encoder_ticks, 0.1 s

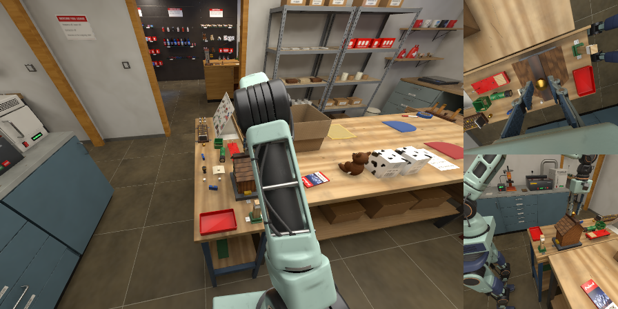R joints -13 40 -25 68 17 75 80, 626 -6 282, 0 1 -100, -100 0 0, 38. Torso joints 450. Base. Camera 5 127 739, 78 -8 -62, -10 -100 0
1897,2507,1766,2818,2238,2904,2953,38,450,0,0,2048

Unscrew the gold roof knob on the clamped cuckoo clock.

1863,2516,1704,2822,2279,2908,3237,38,450,0,0,2048
